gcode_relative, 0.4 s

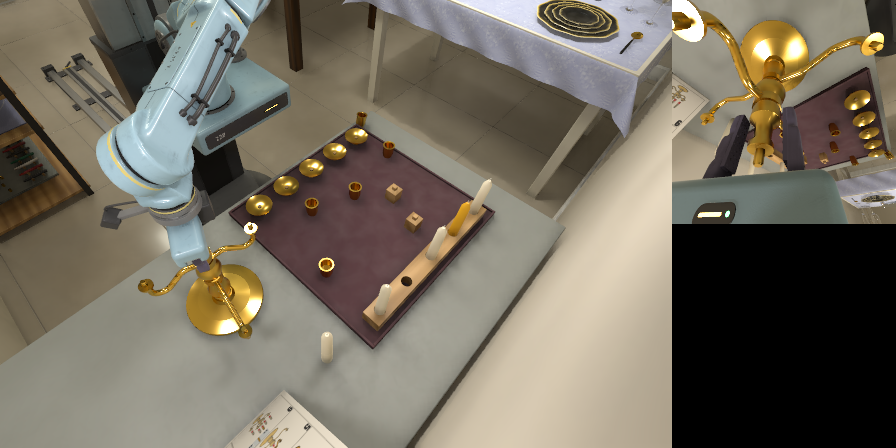R 570 -315 186, 0 1 -100, -92 40 0, 41. Camera 941 -390 684, -39 42 -82, 72 70 2

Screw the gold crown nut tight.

G91 G1 X1.0 Y-14.4 Z0.0 A-0.1 B0.2 C43.9 S40.7
